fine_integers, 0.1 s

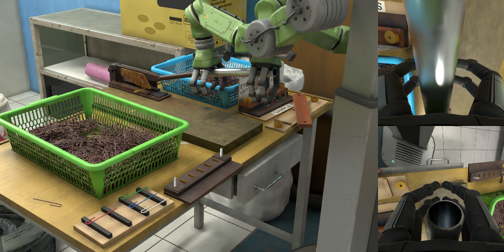R 192 145 128, -26 27 -93, -28 90 34, 4, tips 19 -9 146, 18 10 146, -18 10 147, -18 -10 147. L 383 193 91, -14 -9 -99, -35 94 -4, 42, tips 18 29 131, 18 -29 131, -18 -29 131, -18 29 131. Base. Camera -819 983 621, 79 -46 -41, -51 -86 -1
19191,14530,12754,4769,-28525,-4643,355,1870,-944,14618,1842,1011,14618,-1842,988,14656,-1842,-987,14651,38280,19286,9095,5308,-29416,963,4177,1842,2894,13099,1842,-2883,13084,-1842,-2885,13057,-1842,2909,13065,0,0,0

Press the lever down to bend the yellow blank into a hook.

19175,14575,12066,4783,-28562,-4635,353,1869,-940,14621,1842,1024,14615,-1842,949,14641,-1842,-1047,14673,38261,19235,8437,5317,-29464,914,2839,1842,1894,13099,1842,-2133,13084,-1842,-2185,13057,-1842,2159,13065,23,2,-1
